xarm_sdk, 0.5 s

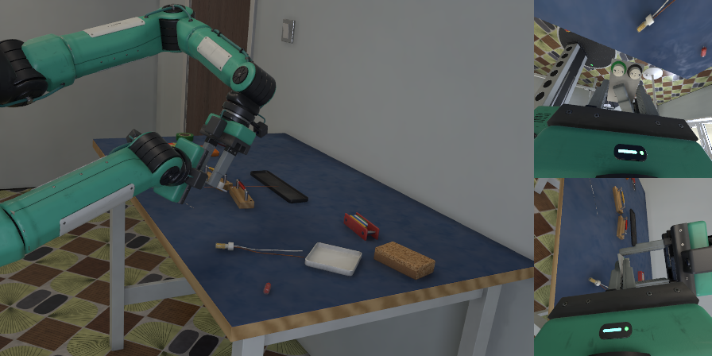R 491 352 154, -17 89 -41, 17 44 88, 2. L 498 360 160, -18 -46 -87, 94 -35 -1, 51. Camera 1106 -526 511, -44 84 -31, 87 49 9
right.set_servo_cartesian([491.3, 352.4, 154.1, 115.2, -13.3, -175.3])
right.set_gripper_position(18)
left.set_servo_cartesian([498.0, 359.6, 160.1, -179.5, 29.9, 69.6])
left.set_gripper_position(393)

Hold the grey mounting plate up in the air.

right.set_servo_cartesian([491.7, 352.0, 154.1, 115.2, -13.3, -175.4])
right.set_gripper_position(0)
left.set_servo_cartesian([498.5, 362.2, 163.6, -179.5, 30.0, 69.6])
left.set_gripper_position(524)
